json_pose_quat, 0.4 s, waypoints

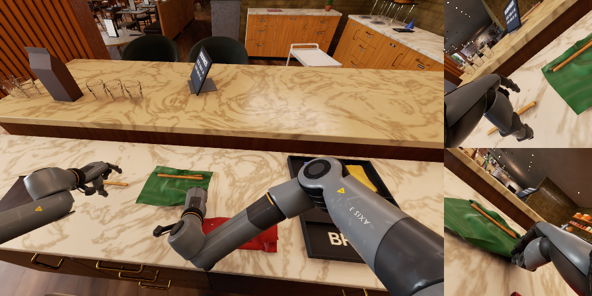R 440 132 33, 38 1 -92, 92 1 38, 0, tips 16 39 124, 24 51 125, 6 51 125, -13 48 121. L 464 465 72, 11 0 -99, -99 -2 -11, 54, tips 17 1 124, 28 -96 126, 6 -43 75, -13 -40 67. Base. Head 6 46. Camera 130 8 644, 69 7 -72, 10 -100 0
{"right": {"position": [0.440, 0.132, 0.033], "rotation": [0.135, 0.688, 0.699, 0.140], "gripper": 0.000, "thumb": [0.016, 0.039, 0.124], "index": [0.024, 0.051, 0.125], "middle": [0.006, 0.051, 0.125], "ring": [-0.013, 0.048, 0.121]}, "left": {"position": [0.464, 0.465, 0.072], "rotation": [0.039, -0.713, 0.699, -0.040], "gripper": 0.054, "thumb": [0.017, 0.001, 0.124], "index": [0.028, -0.096, 0.126], "middle": [0.006, -0.043, 0.075], "ring": [-0.013, -0.040, 0.067]}, "base": [0.000, 0.000, 0.000], "head": [0.098, 0.799]}

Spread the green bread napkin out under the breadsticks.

{"right": {"thumb": [0.020, 0.066, 0.112], "index": [0.023, 0.035, 0.118], "middle": [0.006, 0.043, 0.121], "ring": [-0.013, 0.049, 0.121]}, "left": {"position": [0.473, 0.492, 0.071], "rotation": [0.029, -0.730, 0.682, -0.026], "gripper": 0.027, "thumb": [0.017, -0.018, 0.108], "index": [0.026, -0.077, 0.109]}}
